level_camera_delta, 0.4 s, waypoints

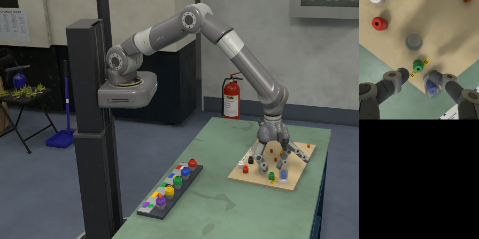R 317 829 1599, 3 100 1, 96 -3 27, 34, tips 0 -29 176, 30 125 157, 0 27 178, -30 125 157. Base. Camera 1718, -1 37 93, 100 3 0

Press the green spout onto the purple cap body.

R501526500500501500490t500504500i500500500m500496500r500499500 B500500500
